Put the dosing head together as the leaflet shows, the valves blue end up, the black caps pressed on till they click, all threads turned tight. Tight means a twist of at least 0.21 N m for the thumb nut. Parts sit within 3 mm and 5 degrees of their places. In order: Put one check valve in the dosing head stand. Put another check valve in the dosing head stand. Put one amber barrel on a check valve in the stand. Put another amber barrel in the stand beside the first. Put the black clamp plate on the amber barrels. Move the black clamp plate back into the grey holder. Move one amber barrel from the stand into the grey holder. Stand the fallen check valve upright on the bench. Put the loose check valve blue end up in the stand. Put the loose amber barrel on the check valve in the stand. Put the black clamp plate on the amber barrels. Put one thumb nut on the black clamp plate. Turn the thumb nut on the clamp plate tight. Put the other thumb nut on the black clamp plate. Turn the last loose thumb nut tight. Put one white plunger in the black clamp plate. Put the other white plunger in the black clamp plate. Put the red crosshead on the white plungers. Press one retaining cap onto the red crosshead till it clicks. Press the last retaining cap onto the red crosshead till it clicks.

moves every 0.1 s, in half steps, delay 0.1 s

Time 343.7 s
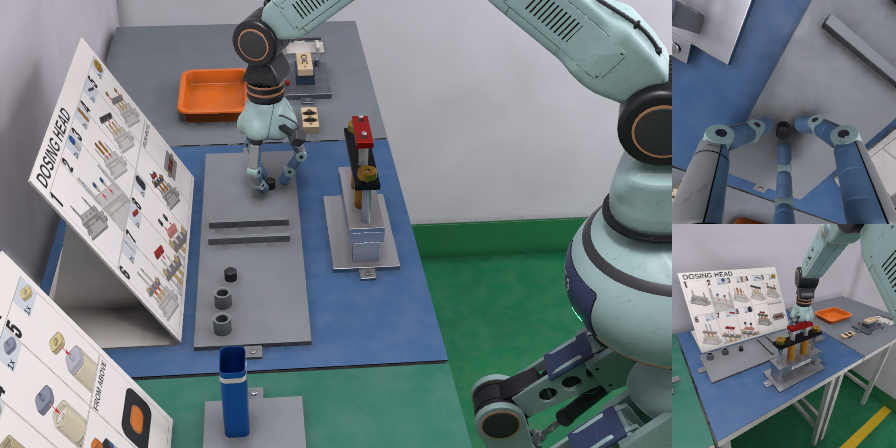C534 R474699574501600500401501490030t500477647i520511647m480512646e541587549

Rt500505500i495497499m503498500
hold
Rt500505500i495497500m503498500
Rt500505500i496498500m504498500
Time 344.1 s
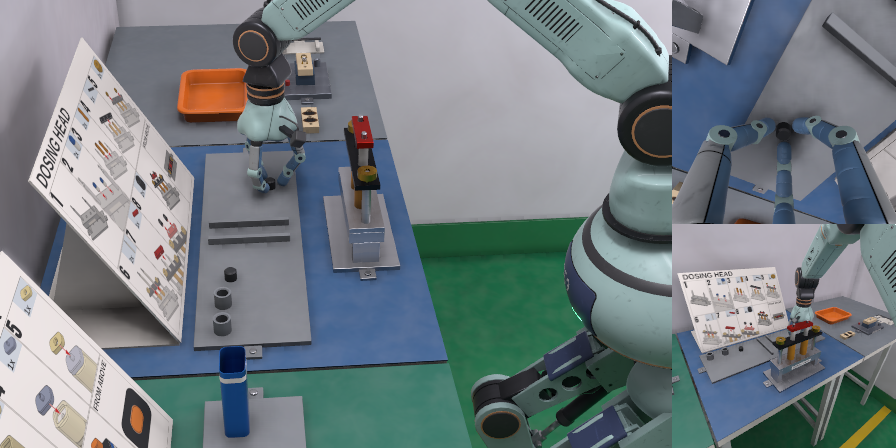C534 R474699574501600500401501490023t500481647i516509646m482511646e541587549

Rt500505500i496498500m504498500
Rt500505500i495497500m504498500
Rt500501500i499500500m500499500
Rt500504498i495497497m505497497
